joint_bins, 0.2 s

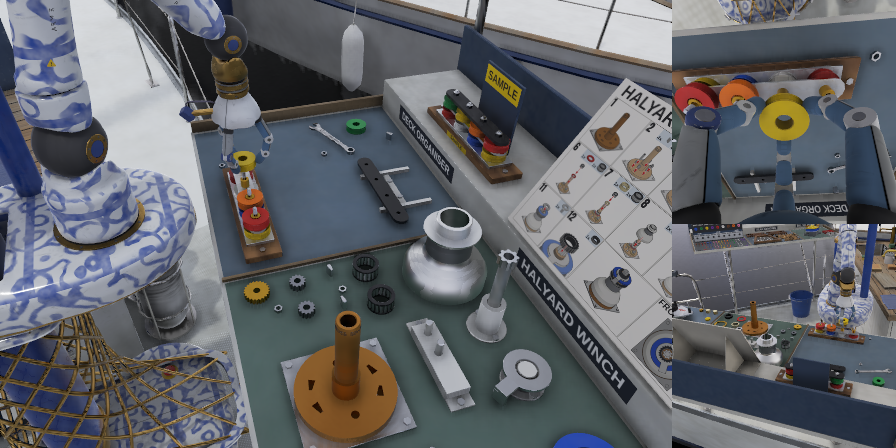R joints -48 3 -39 137 3 41 -44, 346 51 975, 0 1 -100, 63 77 1, 46, tips 0 -30 146, 26 16 146, -28 16 146. Torso joints 551. Base. Camera 178 -838 1577, 29 69 -66, 92 -38 1

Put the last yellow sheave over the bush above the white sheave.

128 127 128 129 127 128 128 56 128 128 128 128 128 128 128 128 128 128 128 128 128
